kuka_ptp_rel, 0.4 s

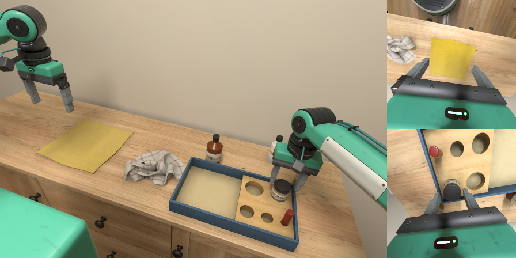R joints 93 66 -92 101 91 -89 35, 569 -411 84, 0 1 -100, 0 100 1, 57. L joints 115 58 -95 118 109 -98 60, 480 273 226, 0 0 -100, 0 100 0, 110. Torso joints 526. Base. Camera 71 -267 561, 78 22 -58, 32 -95 7

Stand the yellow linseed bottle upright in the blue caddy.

R: PTP_REL {A1 2.76, A2 -4.09, A3 -0.33, A4 -12.38, A5 1.45, A6 -2.36, A7 -8.26}
L: PTP_REL {A1 0.00, A2 -0.06, A3 -0.01, A4 -0.08, A5 0.01, A6 -0.02, A7 -0.02}
